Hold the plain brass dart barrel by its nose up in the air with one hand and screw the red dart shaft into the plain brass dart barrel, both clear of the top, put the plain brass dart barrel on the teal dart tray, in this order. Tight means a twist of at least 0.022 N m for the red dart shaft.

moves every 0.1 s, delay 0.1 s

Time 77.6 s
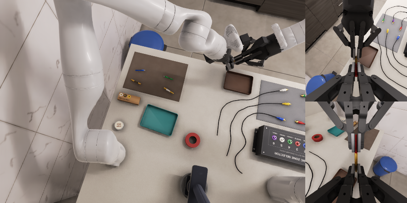C572 R580690352422561484476495597005e655589307 L570681349558579519519510402005e455579339

L500500500515521505500e489528524
L500500499515520505500e492527521
L500500499509513503500e495518513
L500500499e498506504
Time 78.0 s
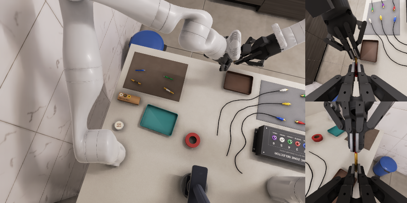C572 R580690352422560484476494597005e655589307 L570681349558579519490530405005e451589348

L499500499500501500500e499501501
L499500499e499500500
hold
hold
L500500499500500500524
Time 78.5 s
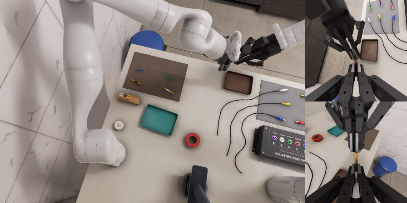C572 R580690352422560484476494597005e655589307 L570681349558579519490530405005e451590348

hold
hold
hold
hold
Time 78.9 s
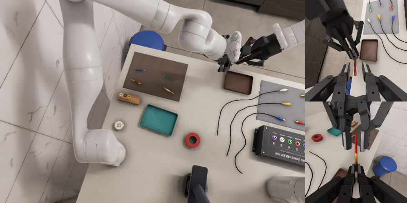C572 R580690352422560484476495597005e655589307 L570681349558579519490530405030e451589348

hold
L497497500
L493491498
L488484496497495499500
L485479496490485497500
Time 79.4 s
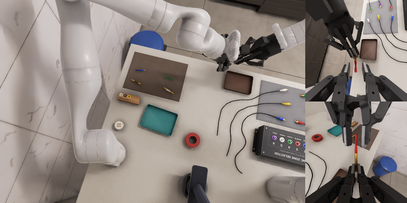C572 R580690352422560484476495597005e655589307 L567677348558579519493529404030e448586345

L485480497485477495500e485477478
L487484498483474494500e493465466
L488488500482473494500e497465463
L488488504481472494500e494476472
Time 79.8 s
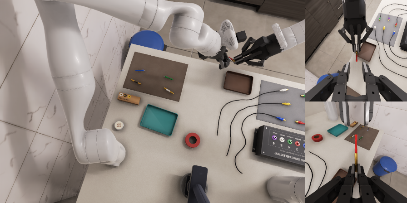C572 R580690352422560484476495597005e655590308 L561669347557579522531504405030e444573332

L487490506481472493500
R496505496501500498500 L487490507481472492500
R491511490501500495500 L485490507481470492500
R479510482502499492500 L485491509480469492500
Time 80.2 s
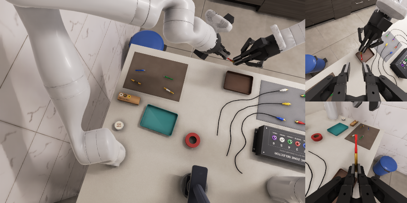C572 R578693350424563484475495597005e653588307 L554665350556579524568473432030e440566322

R469506476504499488500 L486492510480469491500
R461504471504499486500 L485493512480469491500
R461503471504500486500 L486493511480469491500
R462503472504500487500 L485493512480468491500
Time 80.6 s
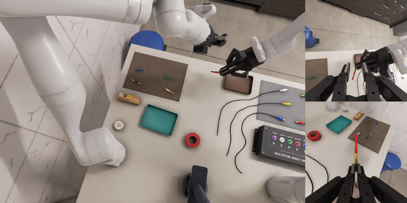C572 R562695338437576487473495596005e637576302 L548661354555580527584448483030e437561314

R462502471504499486500 L486493511481469490500
R462502471504499486500 L485493511481469490500
R461502471504499487500 L485493511481469490500
R463503472503499487500 L486493511482470490500
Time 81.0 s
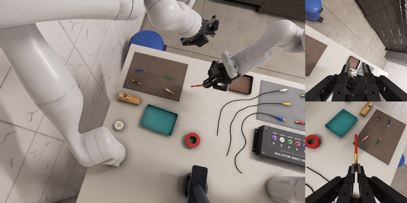C572 R543697324456589491470495595005e614567293 L541658360553580530565440545030e436558306

R465502474503499487500 L487494511483472490500
R467501475503499488500e446492471 L488494510484473491500
R467502476503499489500 L487494510484474491500
R467502476503499489500 L488494508485475491500
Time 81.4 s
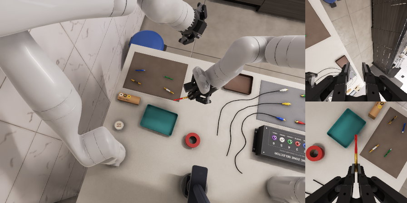C572 R530698314470595493469497595005e591563282 L536655364552579531535447577030e436555301

R467502476503499488500 L490495508487478492500
R466503475503499488500 L493496506490482493500
R465508474503498487500 L494498505494488496500
R465514474503498487500
